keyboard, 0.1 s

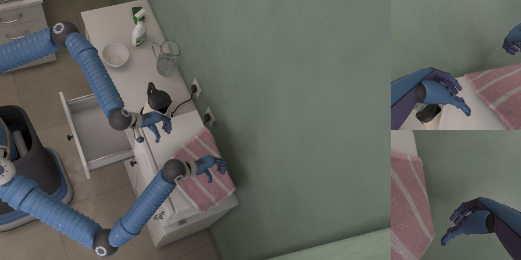R 343 1524 462, 59 77 -22, 65 -29 70, 42, tips 15 13 144, 23 70 142, 6 70 142, -10 71 137. L 122 1529 626, 44 87 -22, -70 18 -69, 42, tips 15 -13 144, 23 -70 142, 6 -70 142, -10 -70 138. Camera 2775, 16 91 39, 99 -17 0

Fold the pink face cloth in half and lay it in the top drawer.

R> a1 f3 i1 j2 x1 L> d17 f3 s6 i1 l2
